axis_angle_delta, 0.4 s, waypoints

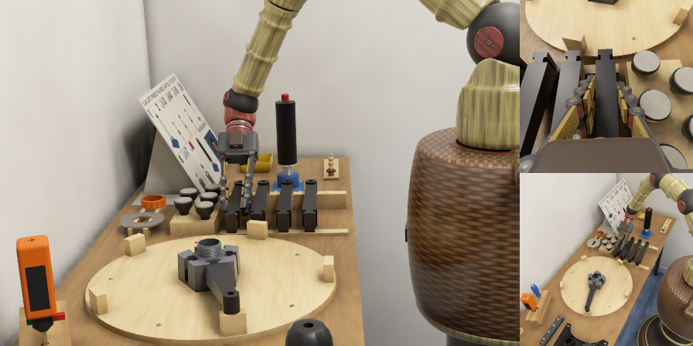R 589 -95 49, -13 71 -69, 98 18 0, 30. Base. Camera 87 1429 582, 27 -92 -28, -96 -27 -4

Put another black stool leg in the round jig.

position: -0.1 0.3 5.4; rotation: -0.12 0.20 -0.97 1.1; gripper: 1.8
base: 0.0 0.0 0.0
